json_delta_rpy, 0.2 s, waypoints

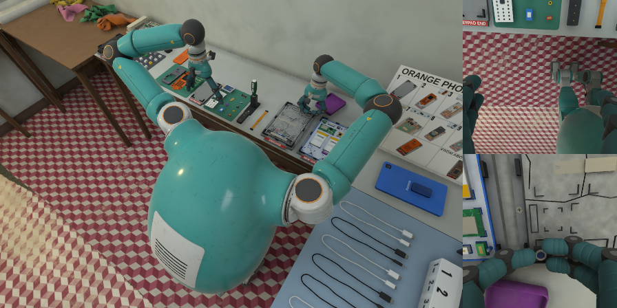R 568 -40 21, -5 0 -100, -1 100 0, 7, tips 0 -13 129, 12 10 129, -12 13 131. L 277 279 199, 0 0 -100, 0 -100 0, 126, tips 0 75 145, 12 -74 147, -12 -74 147. Base. Camera -213 -258 827, 42 38 -82, 59 -80 -6

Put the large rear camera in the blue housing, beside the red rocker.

{"right": {"position": {"x": -0.4, "y": -23.8, "z": 6.6}, "rotation": {"roll": 0.0, "pitch": 0.1, "yaw": 0.0}, "grip": 0.03, "thumb": {"thumb_x": 0.0, "thumb_y": 1.7, "thumb_z": -1.6}, "index": {"index_x": 0.0, "index_y": -0.3, "index_z": -0.2}, "middle": {"middle_x": 0.0, "middle_y": -3.2, "middle_z": -1.3}}, "left": {"position": {"x": 0.0, "y": -0.2, "z": 0.2}}, "base": {"forward": -0.2, "left": 0.1, "turn_left": 0.0}}
